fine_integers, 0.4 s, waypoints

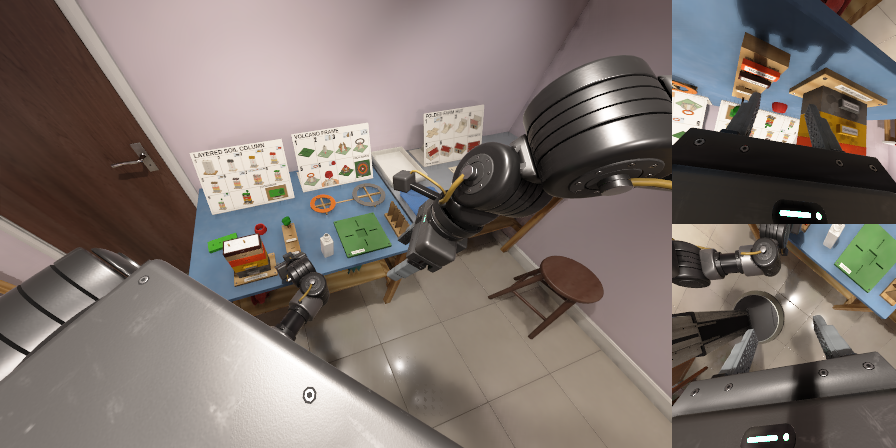R 373 34 482, -3 33 -94, 100 8 0, 74. L 429 418 76, 33 65 -69, -89 46 0, 60. Base. Head 28 50. Camera 119 36 840, 57 30 -77, 47 -88 0
37281,3431,48222,-19476,-21141,-3290,7405,42945,41811,7640,-12434,20445,5377,5971,0,0,0,4869,8713

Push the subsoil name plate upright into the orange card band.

37273,3459,48225,-19477,-21142,-3286,7405,46519,40935,6295,-11179,25382,2256,5971,3,1,-2,4863,8713
